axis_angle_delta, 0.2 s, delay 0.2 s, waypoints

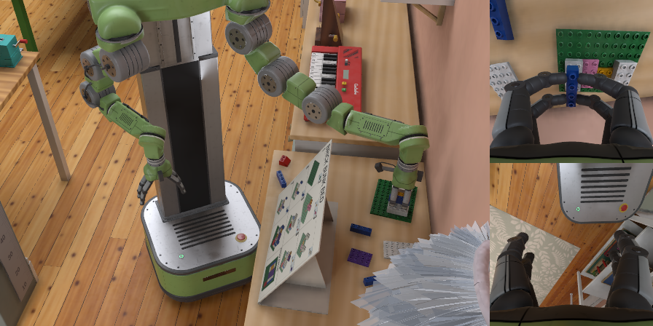R 159 -165 643, 0 0 -100, 0 100 0, 126, tips 18 -74 147, 18 74 147, -18 74 147, -18 -74 147. L 603 487 777, -1 0 -100, -77 64 1, 11, tips 18 14 130, 18 -13 130, -18 -13 129, -18 14 130. Base. Camera 1611 -382 2109, -69 25 -68, 36 93 -2

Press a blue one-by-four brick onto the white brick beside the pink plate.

right position: 0.0 0.0 0.0; rotation: -0.15 0.97 0.19 0.3; thumb: 0.0 0.0 0.0; ring: 0.0 0.0 0.0
left position: 0.2 -0.1 -0.4; rotation: 0.03 -0.45 0.89 0.6; gripper: 0.0; thumb: 0.1 -0.7 -0.3; index: -0.1 1.3 -0.8; middle: -0.1 1.4 -0.8; ring: -0.1 -1.5 -0.9
base: 0.1 0.0 0.0
